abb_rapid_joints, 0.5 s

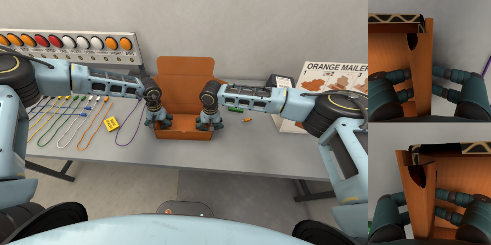R joints 88 25 -102 91 85 -84 -24, 475 -96 -2, 1 -14 -99, -2 99 -14, 3, tips 19 -6 106, 19 14 104, -19 14 105, -19 -6 106. L joints 110 31 -129 99 -75 60 149, 472 148 1, 0 0 -100, -1 100 0, 6, tips 19 8 105, 19 -15 106, -19 -15 106, -19 8 104. Torso joints 669. Base. Head 4 53. Camera 123 7 502, 60 4 -80, 6 -100 0
T_ROB_R: MoveAbsJ [88.3,25.2,-102.2,91.2,84.5,-84.1,-24.3], vmax, fine, tool0;
T_ROB_R: g_MoveTo 3.3;
T_ROB_R: Set_thumb [18.5,-5.8,105.7];
T_ROB_R: Set_index [18.6,13.6,104.3];
T_ROB_R: Set_middle [-18.6,13.6,105.1];
T_ROB_R: Set_ring [-18.6,-5.6,105.9];
T_ROB_L: MoveAbsJ [110.1,31.1,-129.2,99.0,-75.4,60.1,148.9], vmax, fine, tool0;
T_ROB_L: g_MoveTo 6.3;
T_ROB_L: Set_thumb [18.5,7.8,105.3];
T_ROB_L: Set_index [18.6,-14.8,106.4];
T_ROB_L: Set_middle [-18.6,-15.1,106.1];
T_ROB_L: Set_ring [-18.6,7.8,104.5];
Set_torso [669.2];
Set_base [0.0,0.0,0.0];
Set_head [3.6,52.9];

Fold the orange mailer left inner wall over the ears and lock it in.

T_ROB_R: MoveAbsJ [87.1,25.0,-102.8,90.1,84.1,-82.9,-25.0], vmax, fine, tool0;
T_ROB_R: g_MoveTo 0.0;
T_ROB_R: Set_thumb [18.5,1.3,100.0];
T_ROB_R: Set_index [18.6,4.1,96.6];
T_ROB_R: Set_middle [-18.6,1.5,95.8];
T_ROB_R: Set_ring [-18.6,6.6,94.7];
T_ROB_L: MoveAbsJ [108.8,27.5,-130.3,96.7,-76.6,61.1,150.7], vmax, fine, tool0;
T_ROB_L: g_MoveTo 1.4;
T_ROB_L: Set_thumb [18.5,5.7,105.9];
T_ROB_L: Set_index [18.6,-11.9,104.6];
T_ROB_L: Set_middle [-18.6,-12.4,105.0];
T_ROB_L: Set_ring [-18.6,5.2,104.8];
Set_torso [667.7];
Set_head [3.7,52.9];
